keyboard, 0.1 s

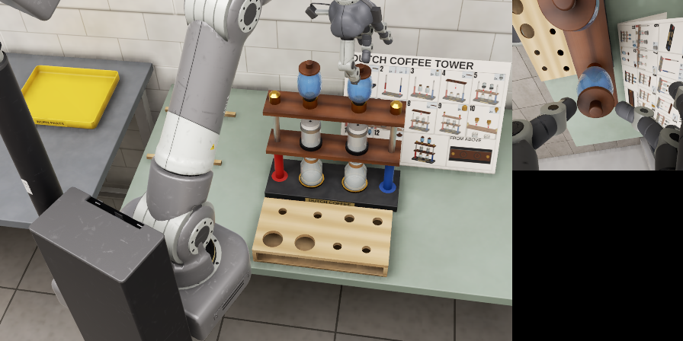R 166 1022 1250, 17 98 -5, 43 -3 90, 48, tips 0 -39 176, 30 95 176, 0 33 178, -30 102 174. Base. Camera 1451, -5 74 68, 100 7 0

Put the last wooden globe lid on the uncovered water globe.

> r21 z19 thumb 0 -2 0 index 0 8 -5 middle 0 3 0 ring 0 6 -5
